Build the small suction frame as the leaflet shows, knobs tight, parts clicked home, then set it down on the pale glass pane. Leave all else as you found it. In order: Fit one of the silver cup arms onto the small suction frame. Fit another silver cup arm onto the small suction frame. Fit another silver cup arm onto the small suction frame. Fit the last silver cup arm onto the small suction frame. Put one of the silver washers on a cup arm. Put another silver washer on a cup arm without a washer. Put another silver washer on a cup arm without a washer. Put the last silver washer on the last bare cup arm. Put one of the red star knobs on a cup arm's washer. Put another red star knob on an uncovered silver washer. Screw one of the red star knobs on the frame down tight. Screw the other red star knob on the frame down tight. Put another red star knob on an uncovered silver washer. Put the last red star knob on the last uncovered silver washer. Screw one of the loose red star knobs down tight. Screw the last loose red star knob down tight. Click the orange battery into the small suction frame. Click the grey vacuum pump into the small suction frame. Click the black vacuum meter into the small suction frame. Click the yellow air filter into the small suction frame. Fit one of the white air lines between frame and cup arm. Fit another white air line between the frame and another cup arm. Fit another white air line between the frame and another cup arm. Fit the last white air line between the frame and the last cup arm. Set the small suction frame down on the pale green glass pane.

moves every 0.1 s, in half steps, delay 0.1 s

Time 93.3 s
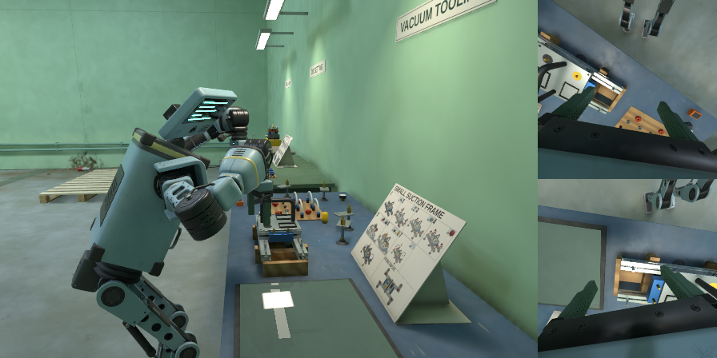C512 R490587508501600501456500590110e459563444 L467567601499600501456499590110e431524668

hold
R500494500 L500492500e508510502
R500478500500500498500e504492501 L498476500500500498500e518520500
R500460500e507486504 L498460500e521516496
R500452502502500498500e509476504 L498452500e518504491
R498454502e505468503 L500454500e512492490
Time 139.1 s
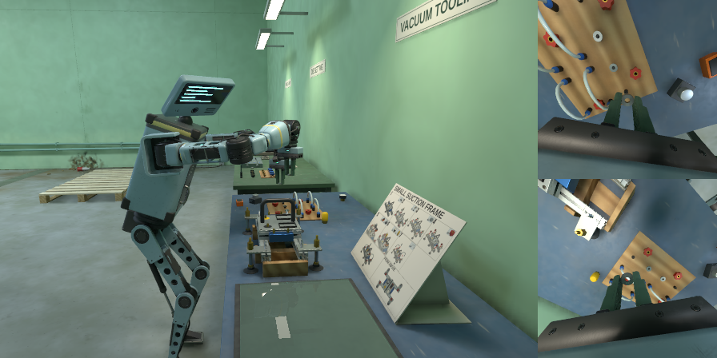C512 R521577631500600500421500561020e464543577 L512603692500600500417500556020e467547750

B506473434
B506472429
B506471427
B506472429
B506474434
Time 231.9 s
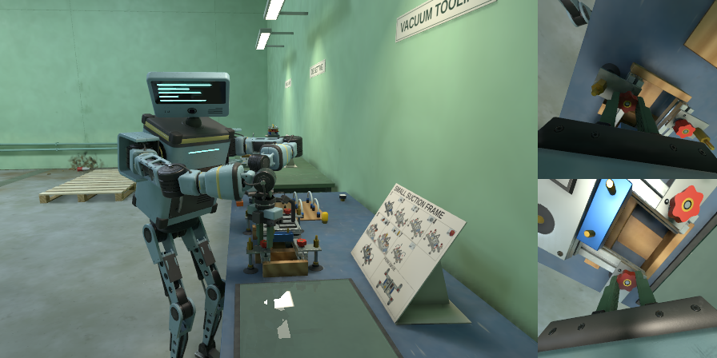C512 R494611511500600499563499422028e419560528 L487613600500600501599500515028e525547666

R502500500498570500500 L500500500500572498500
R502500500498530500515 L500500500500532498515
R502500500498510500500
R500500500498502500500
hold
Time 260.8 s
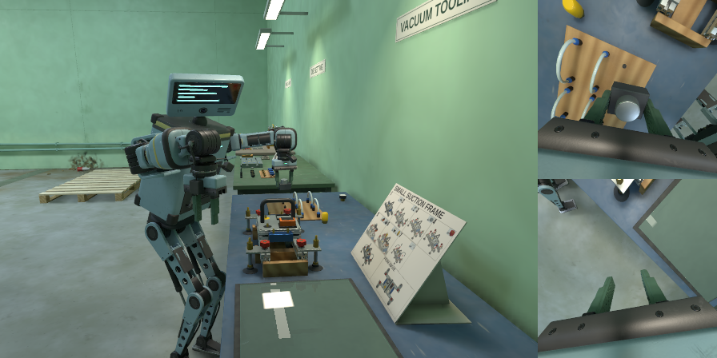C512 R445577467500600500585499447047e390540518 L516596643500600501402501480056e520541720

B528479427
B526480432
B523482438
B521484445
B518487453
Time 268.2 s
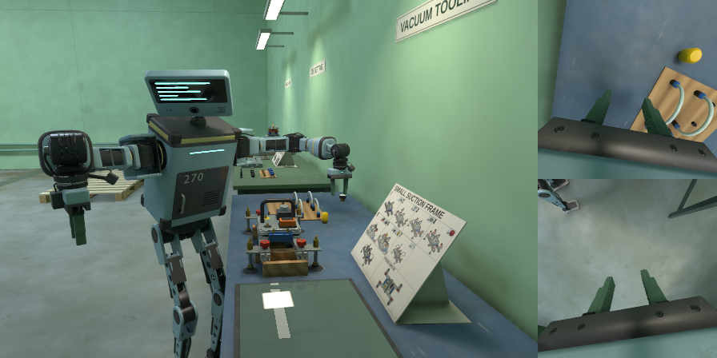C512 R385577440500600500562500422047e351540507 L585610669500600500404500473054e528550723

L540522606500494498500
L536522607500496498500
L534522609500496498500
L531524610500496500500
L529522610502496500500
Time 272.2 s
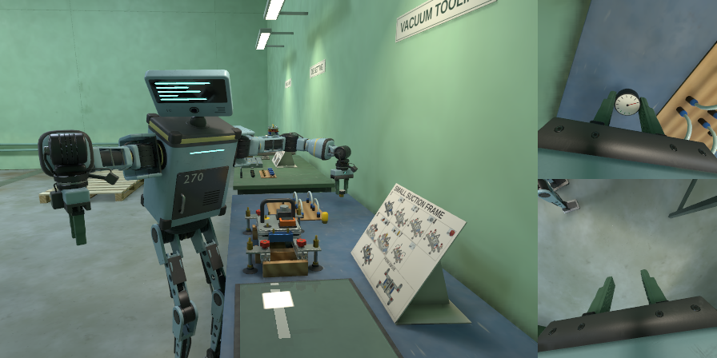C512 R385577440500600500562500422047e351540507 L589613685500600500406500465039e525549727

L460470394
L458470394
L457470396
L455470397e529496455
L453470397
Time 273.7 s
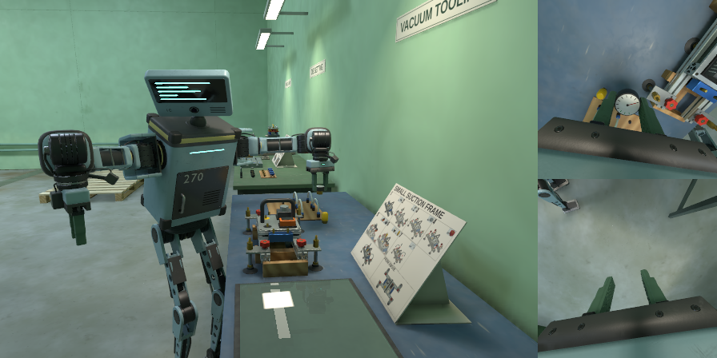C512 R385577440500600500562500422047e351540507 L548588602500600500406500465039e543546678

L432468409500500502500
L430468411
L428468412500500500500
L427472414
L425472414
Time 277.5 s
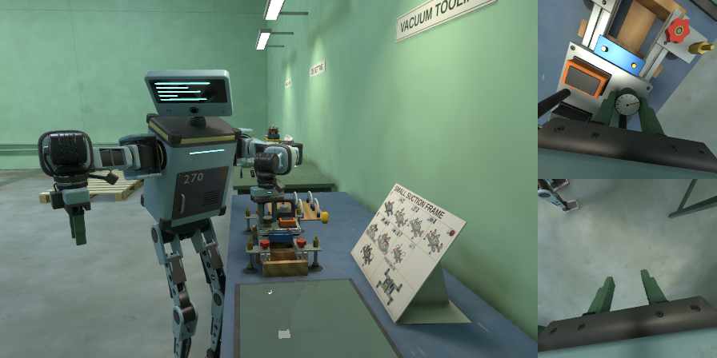C512 R385578441500600500562500422047e351540507 L496604545501600499406501465039e521550618

L500498500
hold
hold
hold
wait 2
L500500500500500500515
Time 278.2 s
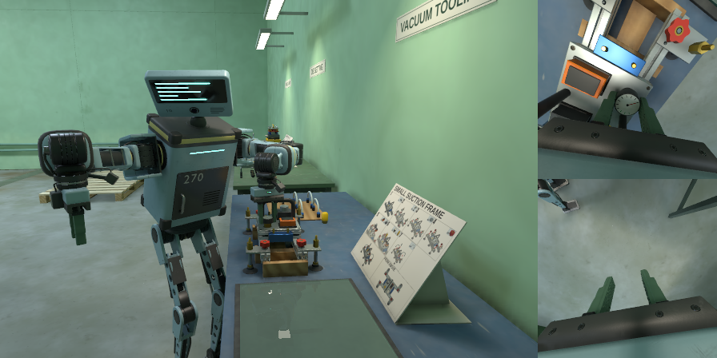C512 R385577440500600500562500422047e351540507 L496604545501600499406501465039e522550619

hold
hold
hold
R504502501 L500496500
R520508510500498500500 L500474500
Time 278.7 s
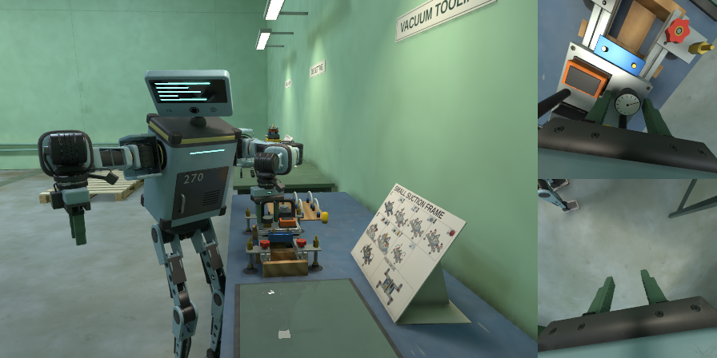C512 R385578440500600500562500422047e351540507 L496604545501600499406501465054e522550619

R541514520500496500500 L502450500500502500476
R561522531500492500500 L521434498500512500500
R580530540500488500500 L542436496500528500500
R589532544502486500500 L564466494500552500500
R589534544502484500500e530508494 L581504494500574500500
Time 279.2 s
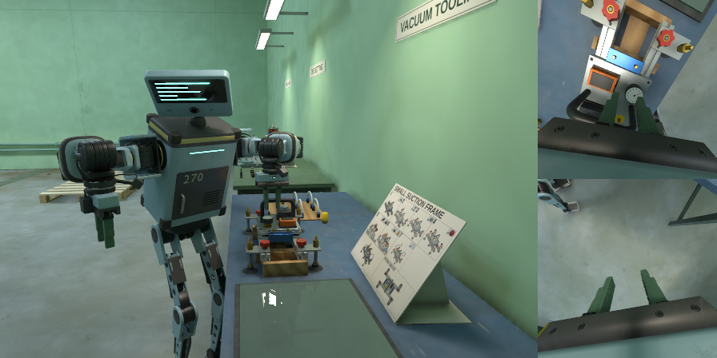C512 R402584449500600500569500427047e354543506 L504590544501600499401501487030e522543620

R588532542500486498500e530506494 L585522494500584498500
R582530541500488498500e534508494 L579522493500586498500
R565524533502490500500 L577524493500584498500
R546516523 L577522493500580500500
R524512511 L568524495500562500500
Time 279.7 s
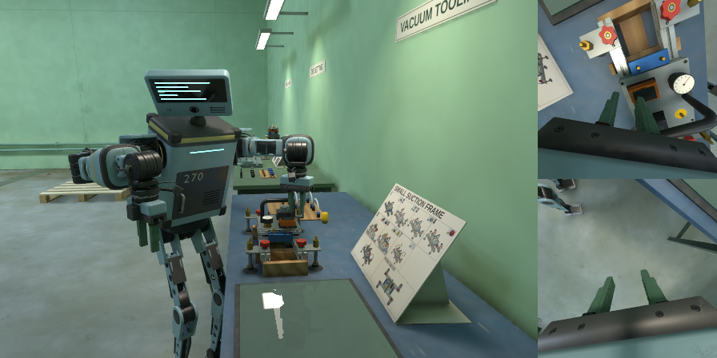C512 R422591459499600500576501435047e362545505 L526597543500600500420500560030e523546620

L554514494500542498500
L531508498500522498500
hold
hold
hold
B499500503
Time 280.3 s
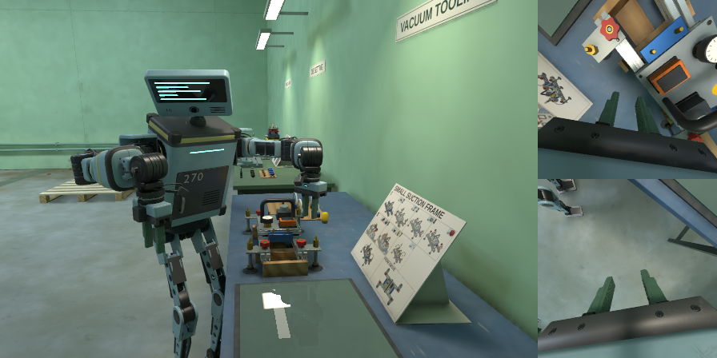C512 R423591459500600500576500434047e363545505 L534599543500600500433500574030e522547619

B498501510
R500500502 B498502519
B496503530
B495504540
B493505549
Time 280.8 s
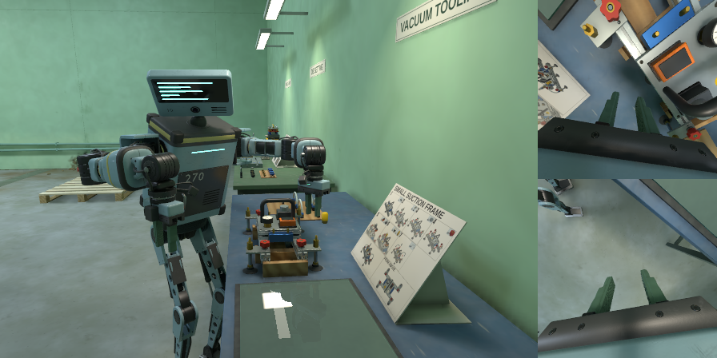C512 R435591462500600501580500440047e374546504 L540599553500600500428500569030e523547631

B492506557
L500500500 B491507564
B491507569
B490507573
B490507577
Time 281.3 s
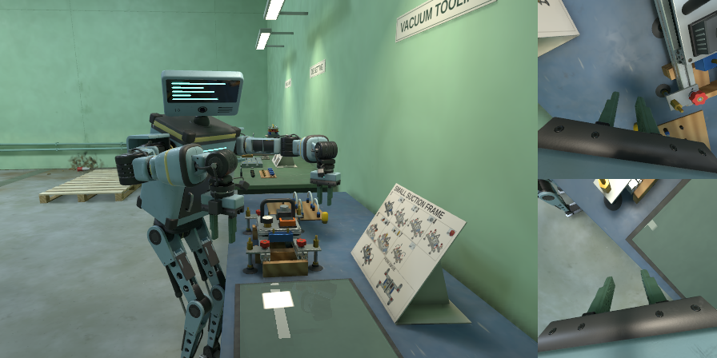C512 R475591480500600500592501460047e407546506 L556599593500600500414500551030e520547665

B489507579
B489508580
B489508578
B490507576
B490507572
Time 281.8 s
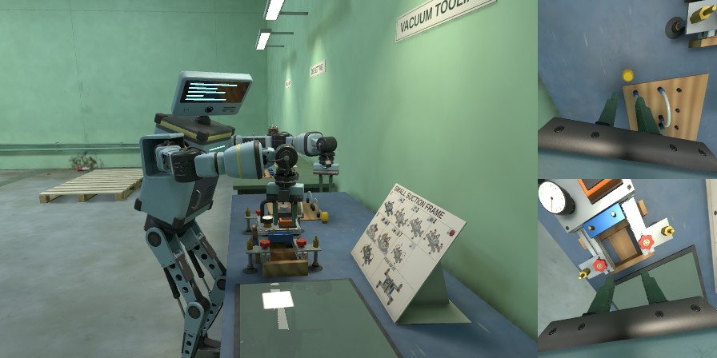C512 R518591514499600500599501489047e445546519 L561599646500600500403500523030e506547705

B491506567
B492506561
B493505554
B494505545
B495504535
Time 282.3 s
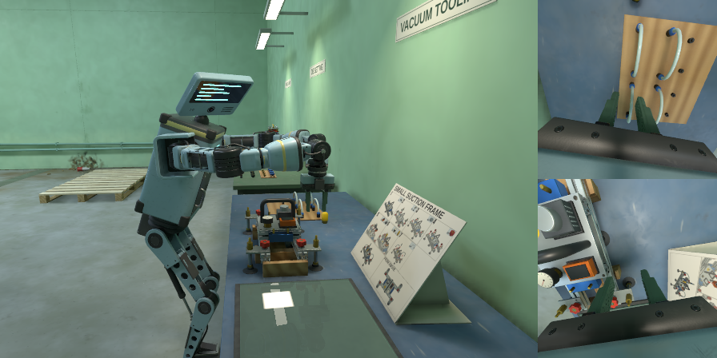C512 R543591549499600500599501513047e470546536 L555599687500600500400500500030e488547730

B496503526
B498501516
hold
hold
hold
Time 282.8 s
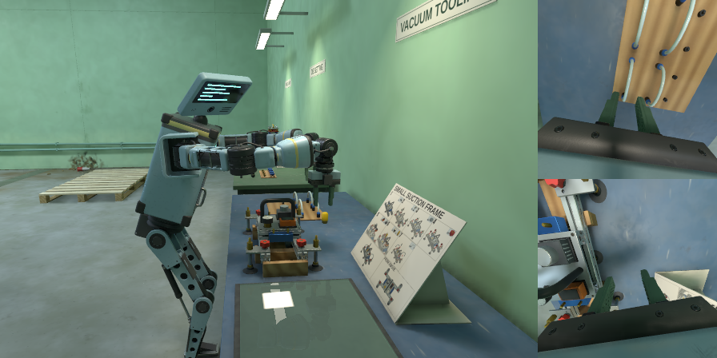C512 R548591560500600500598500519047e475546541 L551599699500600500400500493030e483547736

hold
hold
hold
hold
R505510525500496500500
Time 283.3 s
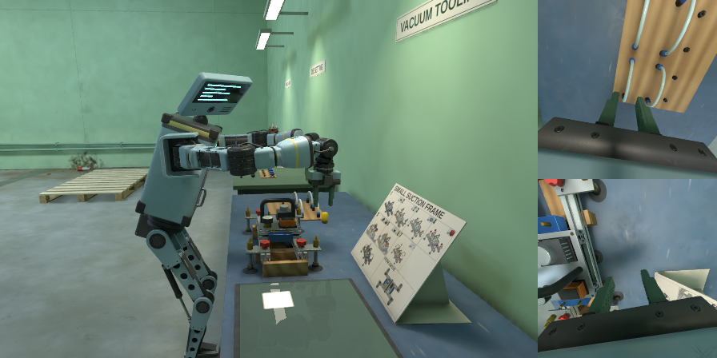C512 R548591560500600500598500519047e475546540 L551599698500600500400500493030e483547735

R510520553500492500500
R517530581500486500500
R520534596500482500500
R520538606500478500500
R521538608500474500500e539512561
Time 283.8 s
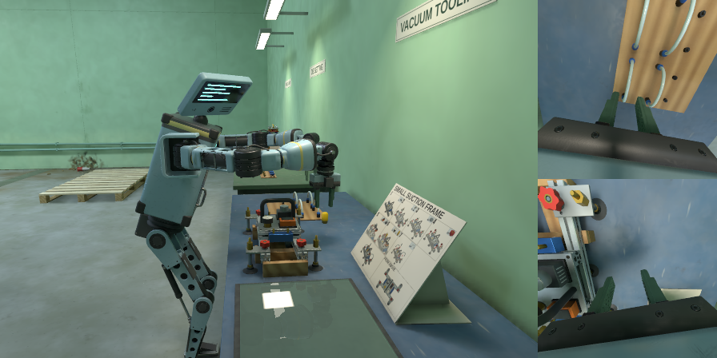C512 R552598579499600500595501531047e483550551 L551599699500600500400500493030e483547735

R522540606500472500500e538510567
R522538606500472498500e537514573
R522540606502472498500e533518578
R522538606502474500500
R520540604500476500500
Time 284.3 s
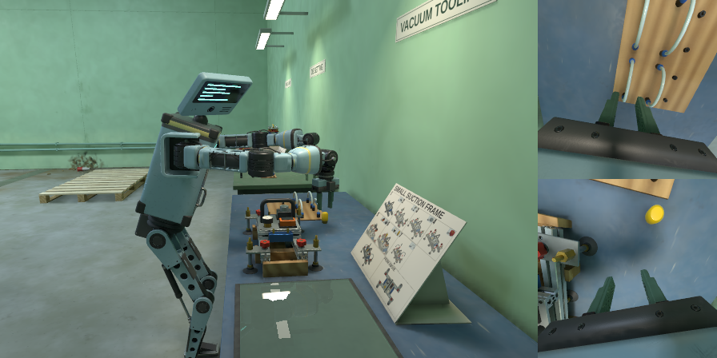C512 R558609608500600500584500554047e493554572 L551599698500600500400500493030e483547735

R519536602500480498500
R516530583500486498500
R513520560500490498500
R506510530
hold
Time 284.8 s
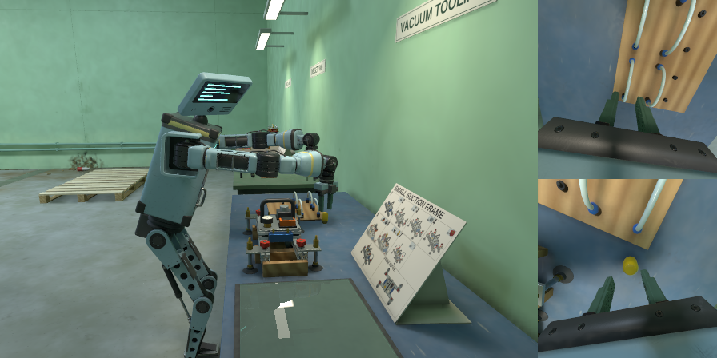C512 R562617630500600500575500566047e496557592 L551599699500600500400500493030e483547735

R500500498500500500500
hold
hold
R499524504
R497546504
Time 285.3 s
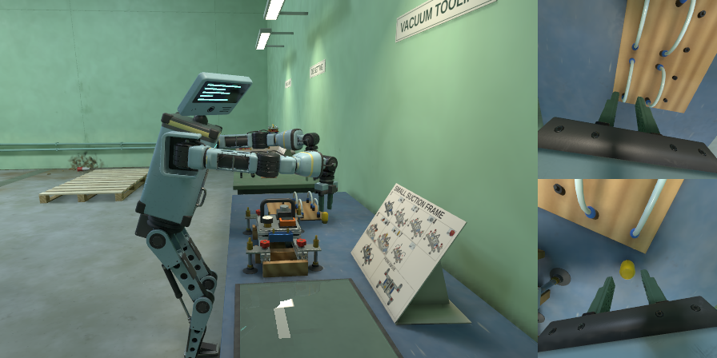C512 R562617630500600500575500566047e496558592 L551599699500600500400500493030e483546735

R498552502
R500540500
R500522502
R500506502
R500500500
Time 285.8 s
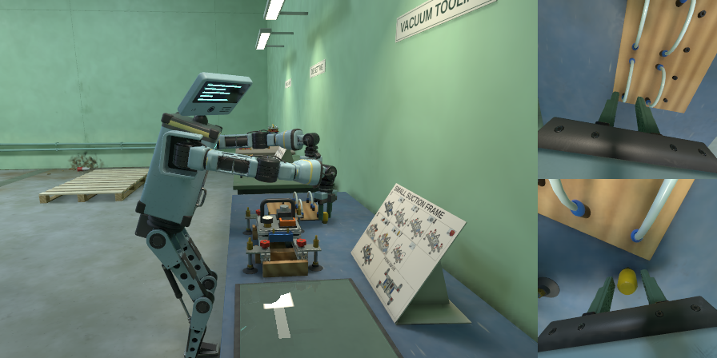C512 R562627630500600500575500566047e495563594 L551599698500600500400500493030e483547735

R500500500500500500460
R500500500500500500460
R500500500500500500460
R500500500500500500469
hold
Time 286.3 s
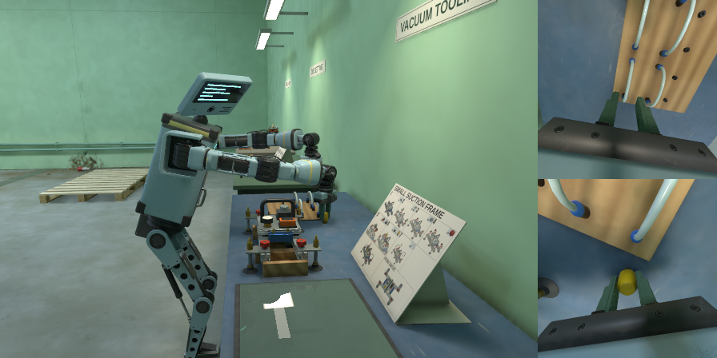C512 R562627630500600500575500566029e495563594 L551599698500600500400500493030e483547735

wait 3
R500482500500504500500 L500522502
R500464500500510500500e504476489 L499546506500498500500
R502452498500526500500e504470489 L498554508
R500452498500540500500e502474490 L499546506500498500500
R500466500500540500500e501482494 L499526504
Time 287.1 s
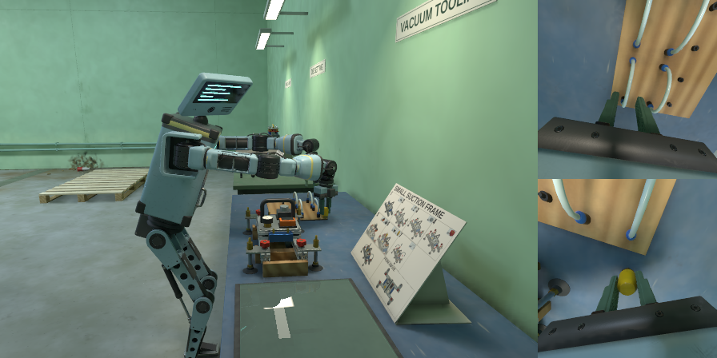C512 R562618630500600500586500551029e496558592 L551609700500600500400500492030e483552737

R500486500500530500500
R500498500500516500500
R502496500500506500500
hold
hold
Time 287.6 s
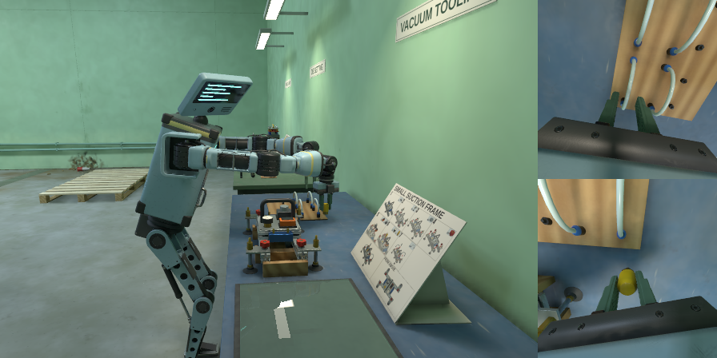C512 R562616630500600500592500538029e496557592 L551610700500600500400500492030e483552737

L498524500500498500500
L498544498
R500500500 L498550498500498500500
L500538498
L500524500
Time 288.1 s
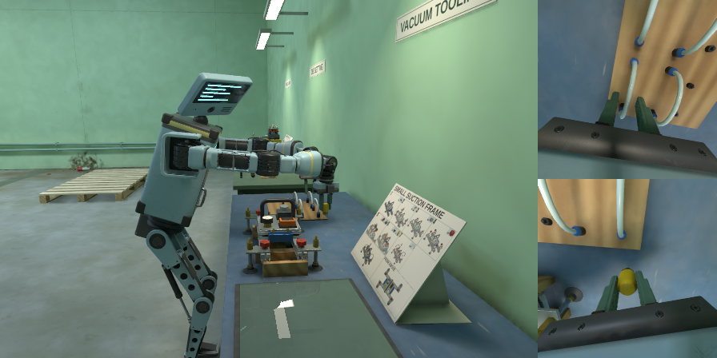C512 R562616630500600500592500538029e496557592 L550619699500600500400500490030e483557736

hold
hold
L500500500500500500470
hold
hold
hold
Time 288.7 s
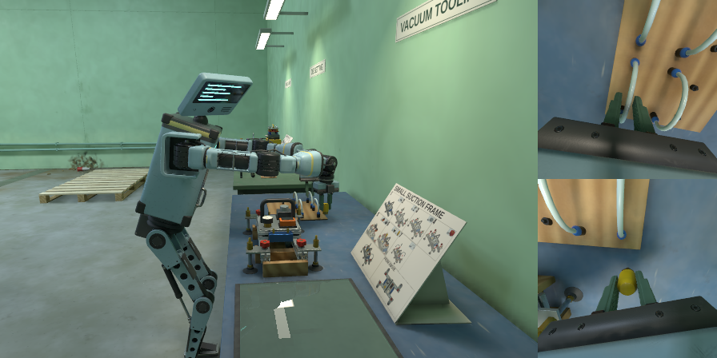C512 R562616630500600500592500538029e496557592 L550620700500600500400500490008e483558736

hold
hold
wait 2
R483486484 L500476502
R464470466500498500500 L499450506
R445452446500496500500 L495426517500498498500
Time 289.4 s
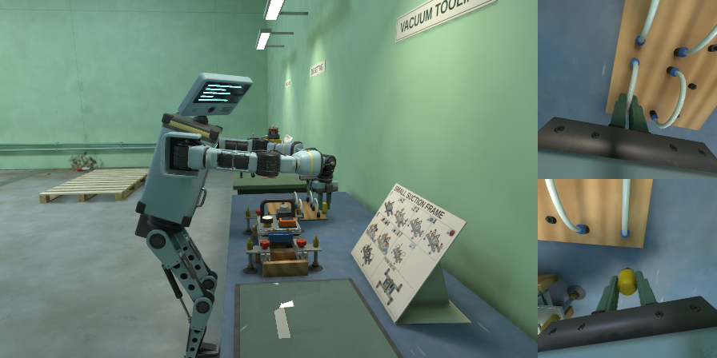C512 R559613627501600500592500539029e495555583 L551615700500600500400500490007e483555738

R431444437500496502500 L491416533500496500500
R427440435502494502500 L490410549498494502500
R425440434502494502500e459470400 L491416557500492502500
R422444430500492502500 L488434569500488500500
R421448427500492502500 L487450577500486500500
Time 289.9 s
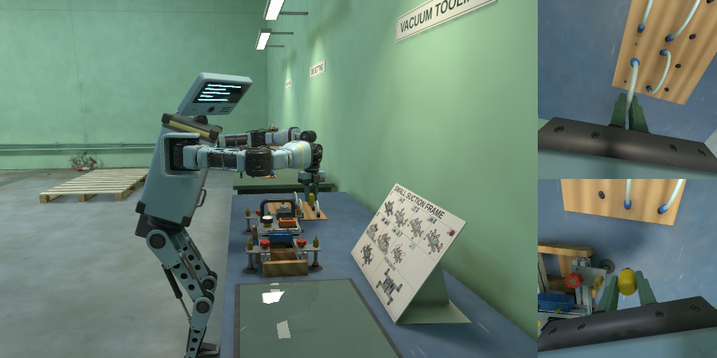C512 R539598610501600500590499544029e485549555 L548593714501600500401501483007e480544750

R419460425500492502500 L488474571500490500500
R417466424500490502500 L491488553500494500500
R416472422500490502500 L497498528
R416474422500492502500
R414480422500492502500e412490430
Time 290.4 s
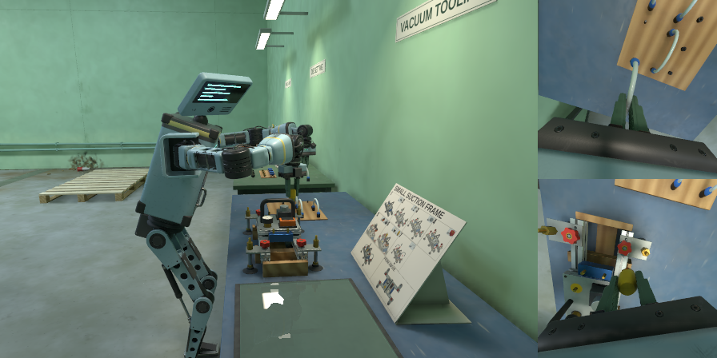C512 R517589589501600500586499551029e466547532 L546589725501600500403500478007e476543758

R414490422500492502500
R417510426500492502500
R424530432500494502500
R440536445500496502500 L500500500
R458532463
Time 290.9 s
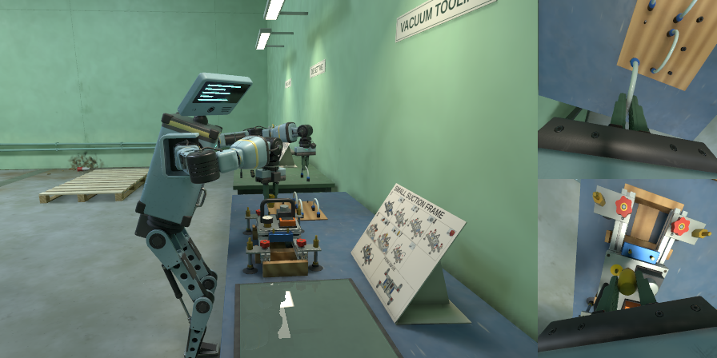C512 R496593570500600500583500556029e441548518 L546589725501600500403501478007e476543758

R479518482
R495506495
hold
R500500500
hold
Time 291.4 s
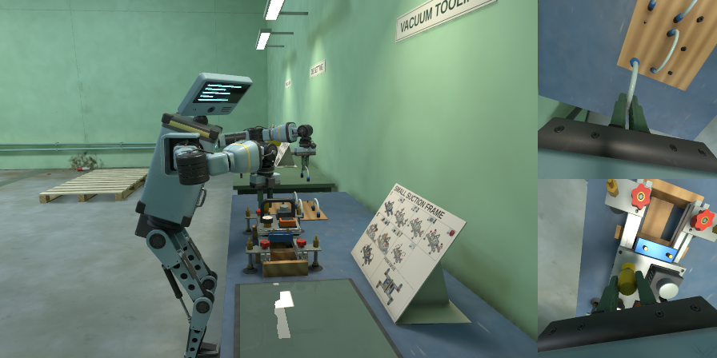C512 R494596568500600500583500556029e438548517 L546589725501600500403500478007e476543758

R502504500
R504508501502500498500
R504508501
R502506500
R500508500
R500510500
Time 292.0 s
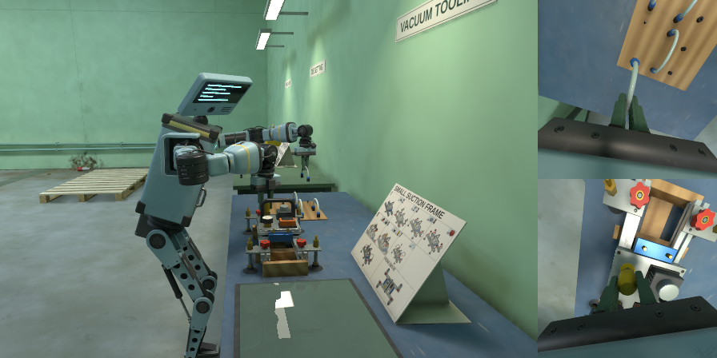C512 R494598568500600501583499556029e437549516 L546589725501600500403500478007e476543758

R500512500
R500514500
R500514500
R500514500
R500514500
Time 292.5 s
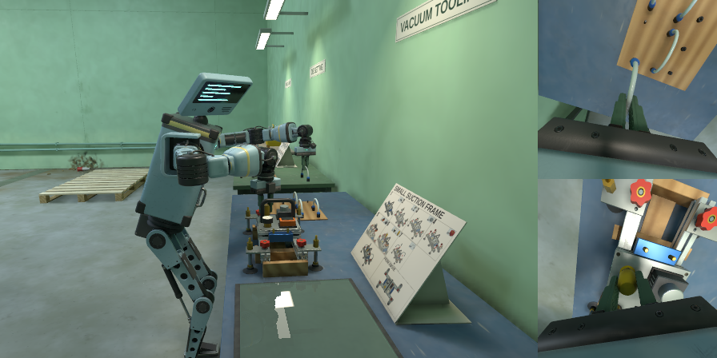C512 R494601568500600501583499556029e437549516 L546589725501600500403501478007e476543758

R500518500
R500520500
hold
hold
R500508500
R498500500
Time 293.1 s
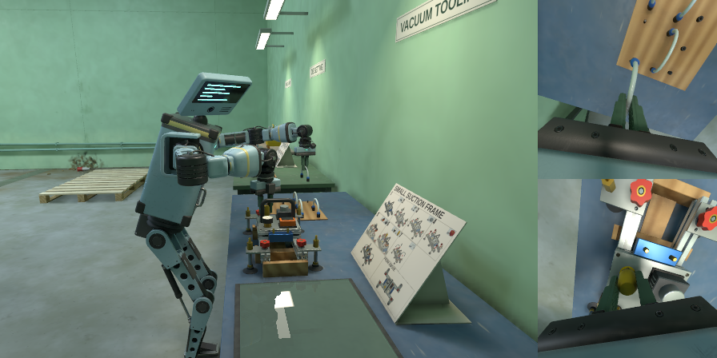C512 R494601568501600500583499556029e437549516 L546590725501600500403500478007e476543758

hold
R500498500
hold
hold
hold
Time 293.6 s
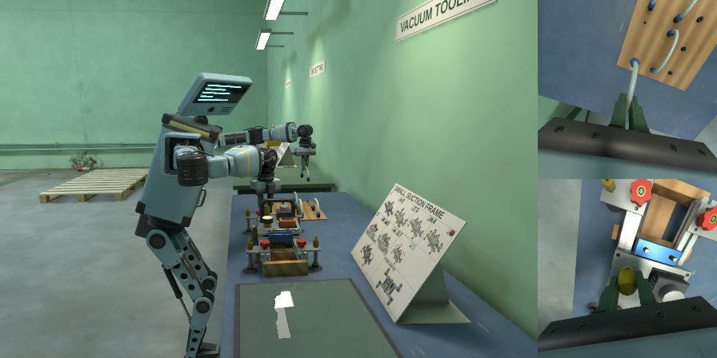C512 R494601568501600500583499556029e437549516 L546589725501600500403501478007e476543758

R500500500
R500500500500500500517
hold
hold
hold
R500496500
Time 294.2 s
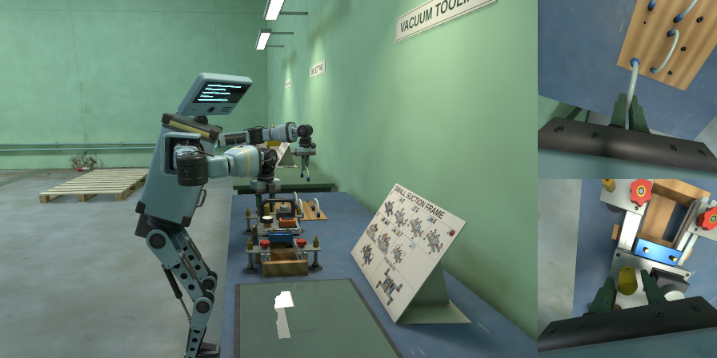C512 R494601568501600500583499556046e437549516 L546589725501600500403501478007e476543758

R500474500
R500446500
R504422511500494500500
R513416527500486500484
R529452559500466500500e568482526
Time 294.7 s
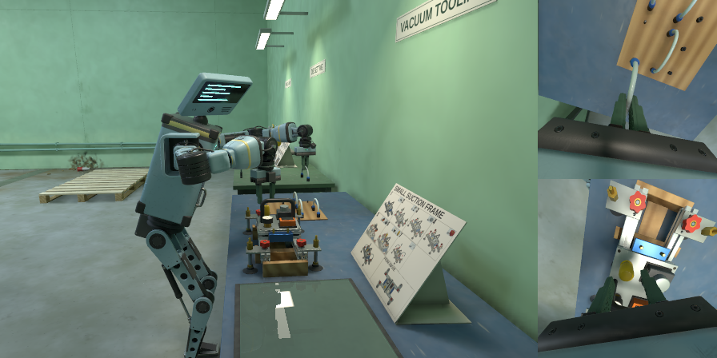C512 R495586571501600501580499560045e441547518 L546589725501600500403501478007e476543758

R542498588500444500500
R547524601500428500500
R545530601500418500500
R542530598500414500500
R541528594500414500500
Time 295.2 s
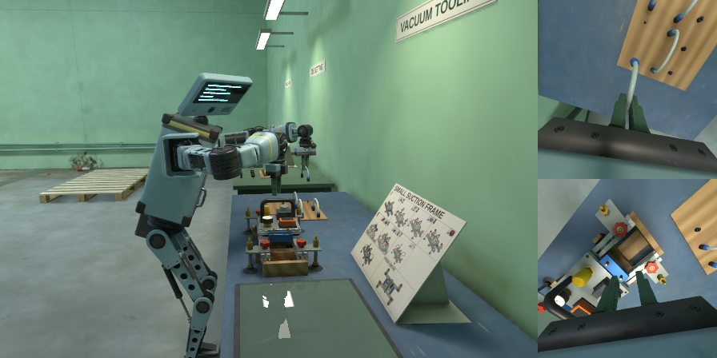C512 R507590597500600500524500597030e467547532 L546589725501600500403501478007e476543758

R539526589502412500500e570506567
R538524585502412500500e562504567
R539524583500412498500e557508571
R538526585500412498500e553512574
R540524587502412498500e550510579
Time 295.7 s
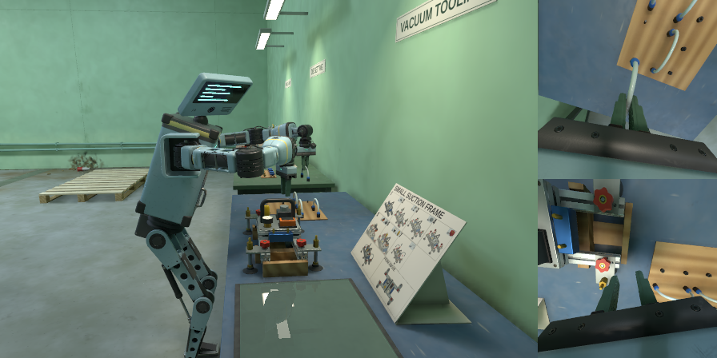C512 R518596620500600500445500583030e484549552 L546589725501600500403501478007e476543758

R541526590502412500500e544510584
R543528592500412500500
R544528596500414498500
R544530598500422498500
R542528596502432498500
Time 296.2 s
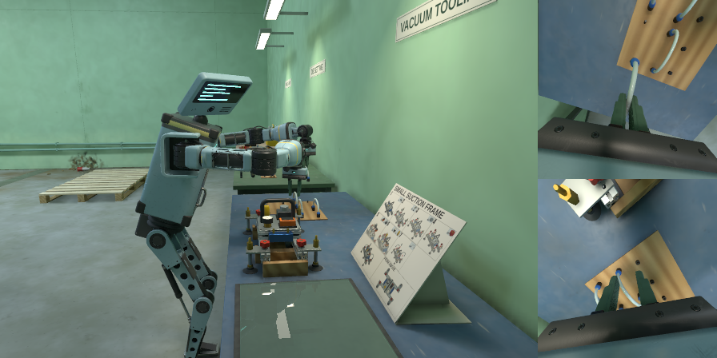C512 R529604646499600500402499518030e494553578 L546590725500600500403500478007e476543758

R537522579502450498500
R528516556500468498500
R515508527500484498500
R505502507
hold
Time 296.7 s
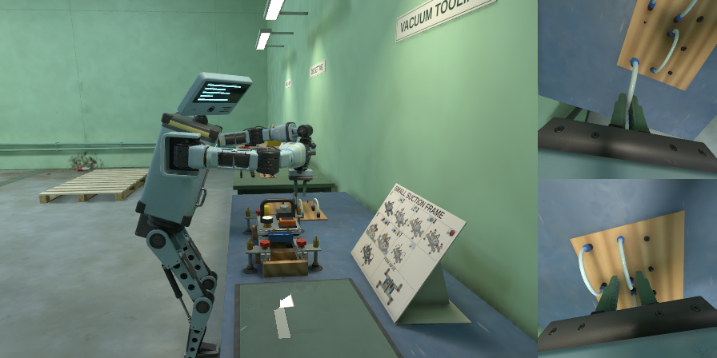C512 R535608659500600500400500490030e496554593 L546589725501600500403500478007e476543758

hold
R502522500e500504498
R504542501
R502546500
R500536500500502498500
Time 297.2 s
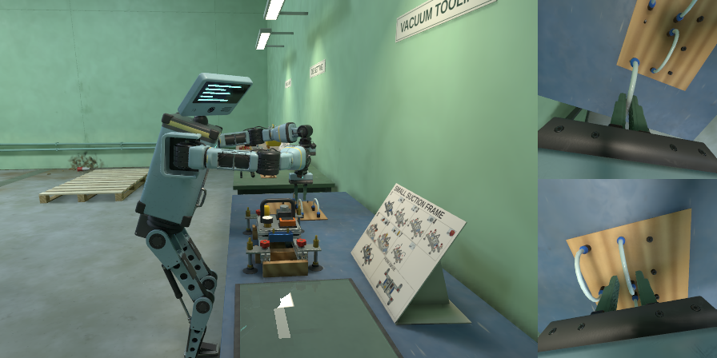C512 R536614659500600500400500491030e496557593 L546589725501600500403501478007e476543758

R500522500
R500508500500500500500
R500500500
R498500500500500500470
hold
